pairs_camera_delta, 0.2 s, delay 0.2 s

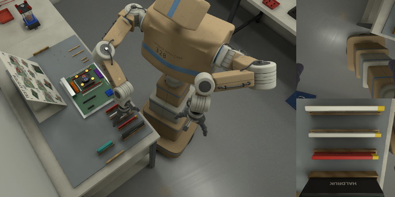R -125 112 1410, 0 46 89, 82 -51 26, 126, tips 0 -83 141, 0 82 142. L 191 122 1098, 1 47 88, -84 -48 26, 126, tips 0 75 146, 0 -74 147. Base. Camera 1388, 0 -47 -88

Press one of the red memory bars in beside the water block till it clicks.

R: position x=+3 y=+7 z=+2 rotation rx=-0.4 ry=-1.3 rz=-2.2 thumb thumb_x=+0 thumb_y=+0 thumb_z=+0 index index_x=+0 index_y=+1 index_z=+0 | L: position x=-1 y=+0 z=+0 | base forward=+0 left=+0 turn_left=+0.0
